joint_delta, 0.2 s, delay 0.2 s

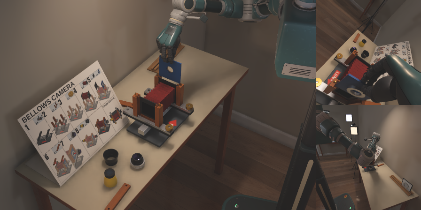R joints 36 45 -34 108 78 -76 -31, 489 -111 294, 1 4 -100, 33 94 4, 0, tips 15 40 124, 24 54 126, 6 54 125, -10 43 56, -22 42 51. Torso joints 882. Base. Camera 185 1232 1293, 19 -72 -67, -97 -26 0

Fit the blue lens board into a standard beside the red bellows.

R489498496495493511491501t502514495i498492497m499492496r500500500l500500500 B500500500
